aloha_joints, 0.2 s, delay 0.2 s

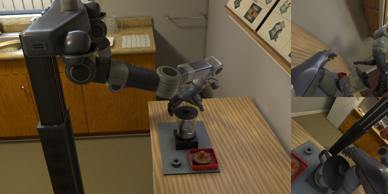R joints -5 75 -83 33 95 -113 -147, 482 -30 183, 0 0 -100, -99 -14 0, 96, tips 16 -25 115, 21 118 116, 4 119 117, -13 119 114, -28 115 94. L joints 22 18 0 52 93 -83 -20, 503 127 151, -13 -99 0, -99 13 0, 96, tips 15 25 116, 21 -119 116, 4 -119 117, -13 -120 114, -28 -116 93. Torso joints 752. Base. Camera 272 -1165 929, 2 87 -50, 100 -5 -4
[0.392, 0.309, -0.007, 0.916, 1.620, -1.452, -0.347, 1.00, 0.015, 0.025, 0.116, 0.021, -0.119, 0.116, 0.004, -0.119, 0.117, -0.013, -0.120, 0.114, -0.028, -0.116, 0.093, -0.095, 1.308, -1.441, 0.580, 1.662, -1.972, -2.560, 1.00, 0.016, -0.025, 0.115, 0.021, 0.118, 0.116, 0.004, 0.119, 0.117, -0.013, 0.119, 0.114, -0.028, 0.115, 0.094, 0.752, 0.000, 0.000, 0.000]

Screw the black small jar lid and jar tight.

[0.392, 0.309, -0.007, 0.916, 1.620, -1.452, -0.347, 1.00, 0.015, 0.025, 0.115, 0.021, -0.119, 0.116, 0.004, -0.119, 0.117, -0.013, -0.119, 0.114, -0.028, -0.116, 0.093, -0.092, 1.303, -1.443, 0.583, 1.659, -1.968, -2.561, 1.00, 0.016, -0.014, 0.122, 0.021, 0.100, 0.125, 0.004, 0.101, 0.125, -0.013, 0.102, 0.122, -0.028, 0.099, 0.105, 0.752, 0.000, 0.000, 0.000]
